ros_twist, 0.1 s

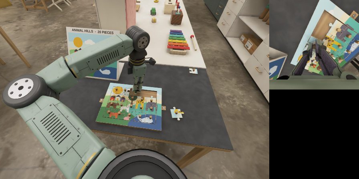R 660 64 67, 0 -1 -100, -88 -48 0, 8. Base. Camera 233 12 530, 65 10 -75, 15 -99 0

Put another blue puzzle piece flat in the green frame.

twist: {linear: {x: -0.008, y: 0.038, z: -0.055}, angular: {x: 0.00, y: 0.00, z: 0.00}}
gripper: {position: 0.000}
cmd_vel: {linear: {x: 0.000, y: 0.000}, angular: {z: 0.00}}
